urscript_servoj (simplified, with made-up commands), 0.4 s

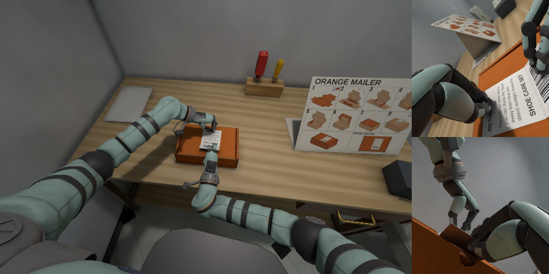R joints 40 1 -81 69 -38 -99 149, 468 90 88, 88 15 -45, 47 -13 87, 0, tips 13 34 104, 19 41 105, 3 43 106. L joints 41 30 -30 73 99 -62 -36, 555 105 85, 11 -26 -96, -38 88 -28, 0, tips 12 -38 103, 17 -43 106, 4 -41 105. Torso joints 272. Base. Head 13 48. Camera 114 20 641, 58 14 -80, 22 -98 -2
right: servoj([0.6908, 0.0254, -1.4144, 1.2005, -0.6632, -1.7198, 2.6082])
right: rq_move(255)
right: set_thumb([0.013, 0.034, 0.104])
right: set_index([0.019, 0.041, 0.105])
right: set_middle([0.003, 0.043, 0.106])
left: servoj([0.7163, 0.5272, -0.5260, 1.2674, 1.7364, -1.0893, -0.6309])
left: rq_move(255)
left: set_thumb([0.012, -0.038, 0.103])
left: set_index([0.017, -0.043, 0.106])
left: set_middle([0.004, -0.041, 0.105])
set_torso([0.272])
set_base([0.000, 0.000, 0.0000])
set_head([0.2202, 0.8374])

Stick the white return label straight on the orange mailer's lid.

right: servoj([0.6953, 0.0299, -1.4096, 1.2152, -0.6577, -1.7175, 2.5961])
right: set_thumb([0.015, 0.043, 0.100])
right: set_index([0.018, 0.035, 0.102])
right: set_middle([0.004, 0.038, 0.104])
left: servoj([0.7163, 0.5141, -0.5273, 1.2431, 1.7354, -1.0846, -0.6516])
left: set_thumb([0.014, -0.052, 0.096])
left: set_index([0.016, -0.029, 0.099])
left: set_middle([0.004, -0.035, 0.102])
set_base([0.000, 0.000, -0.0001])
set_head([0.2178, 0.8369])
